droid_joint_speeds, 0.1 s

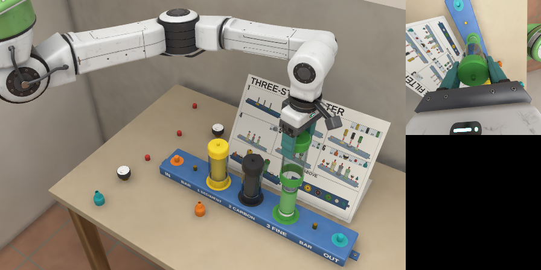R joints 29 85 82 65 -83 -95 -163, 593 -535 298, 0 1 -100, -94 34 0, 59. Torso joints 503. Base. Camera -144 -689 1002, 65 35 -68, 45 -89 -3

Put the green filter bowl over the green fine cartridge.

[-0.03, -0.12, 0.04, 0.02, 0.09, 0.09, 0.01, 0.42, -0.001, 0.000, 0.000, 0.00]
